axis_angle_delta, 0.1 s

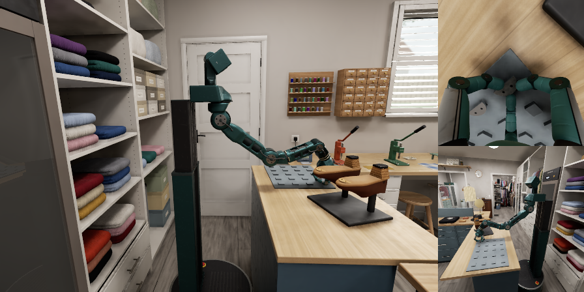R 671 59 936, 0 0 -100, -94 -33 0, 24, tips 0 -22 136, 16 9 135, -18 10 137. Base. Camera 161 -1211 1433, -7 98 -21, 100 7 -2

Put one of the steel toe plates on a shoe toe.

position: 0.0 -0.2 1.5; gripper: 0.9; thumb: 0.0 0.8 -0.5; index: -0.9 -0.5 -0.5; middle: 1.1 -0.7 -0.8
base: 0.0 0.0 0.0
